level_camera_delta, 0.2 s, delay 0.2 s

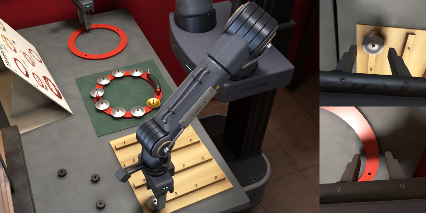R -302 934 1433, 0 100 0, -56 0 83, 44. L -7 909 595, 0 100 0, -42 0 91, 56. Camera 1766, 0 70 71, 100 0 0

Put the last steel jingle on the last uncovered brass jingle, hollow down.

R499518500500499500500 L498527500500500500500
